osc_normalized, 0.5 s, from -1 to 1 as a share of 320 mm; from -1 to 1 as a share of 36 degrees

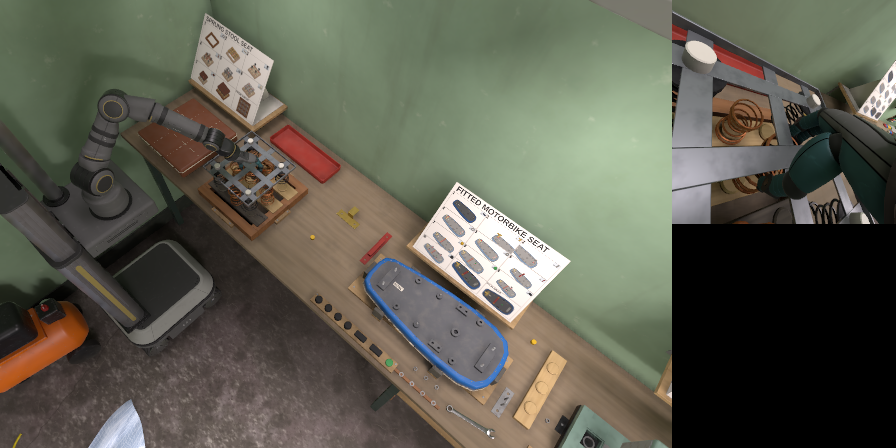R 511 -259 166, 0 0 -100, 71 -70 0, 44, tips 13 11 104, 18 68 105, 3 68 105. Base. Camera -81 -1121 1515, 41 29 -86, 67 -74 7

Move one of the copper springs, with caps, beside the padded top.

[0.000, 0.001, 0.093, 0.000, 0.000, 0.000, 0.28, 0.000, 0.000, 0.000, 0.000, 0.000, 0.000, 0.000, 0.000, 0.000, 0.000, 0.000, 0.000]
